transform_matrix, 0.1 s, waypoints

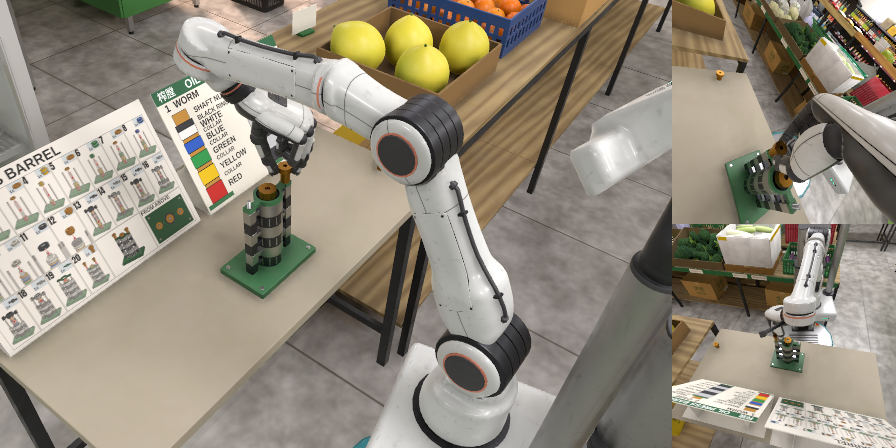R 525 -220 232, 0 0 -100, -87 -49 0, 10, tips 19 45 175, 22 88 178, 9 64 89, -15 61 79, -31 59 72. Base. Camera 74 635 959, 27 -69 -67, -91 -41 6
matrix: 0.486 -0.874 -0.004 0.525 -0.874 -0.486 0.000 -0.220 -0.002 0.003 -1.000 0.232; gripper: 0.010; thumb: 0.019 0.045 0.175; index: 0.022 0.088 0.178; middle: 0.009 0.064 0.089; ring: -0.015 0.061 0.079; little: -0.031 0.059 0.072
base: 0.000 0.000 0.000

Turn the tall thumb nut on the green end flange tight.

matrix: 0.483 -0.875 -0.002 0.527 -0.875 -0.483 0.003 -0.223 -0.003 0.000 -1.000 0.232; gripper: 0.000; thumb: 0.034 0.070 0.167; index: 0.026 0.062 0.169; ring: -0.015 0.062 0.079; little: -0.030 0.059 0.073
